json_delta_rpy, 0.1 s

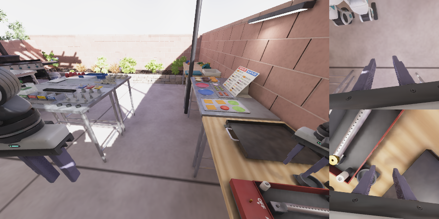R 402 -555 938, 0 1 -100, 93 37 0, 48. L 330 270 1065, 0 0 -100, 0 100 0, 47. Base. Camera 160 -3 1380, 85 -3 -52, -3 -100 0

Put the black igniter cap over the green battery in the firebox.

{"right": {"position": {"x": -6.1, "y": -26.0, "z": -1.4}}}
